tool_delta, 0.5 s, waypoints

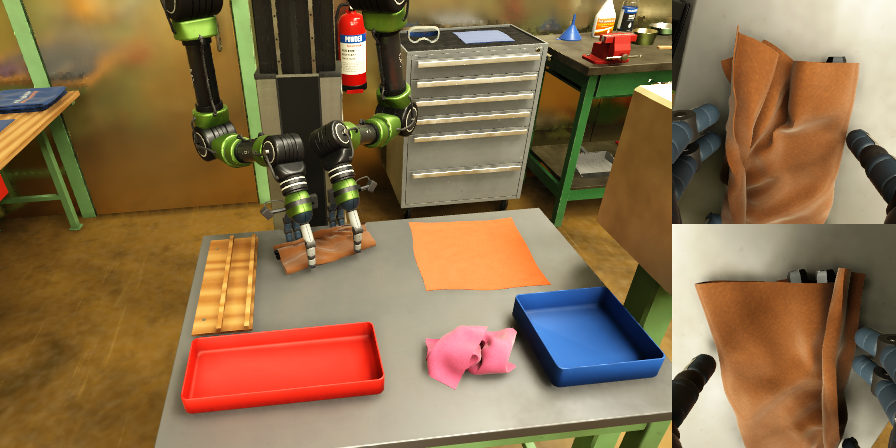R -107 685 964, 1 100 -1, -41 1 91, 105, tips 0 -62 145, 12 60 147, -12 60 147. L 1 684 1013, 1 100 -1, 42 -2 -91, 96, tips 0 57 146, 12 -56 147, -12 -56 147. Base. Camera 1560, -2 54 84, 100 4 0

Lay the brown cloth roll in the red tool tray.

R500500510500500500492t500504500i500496500m500497500 L499502510501500500494t500498499i500500500m500500500 B500500500
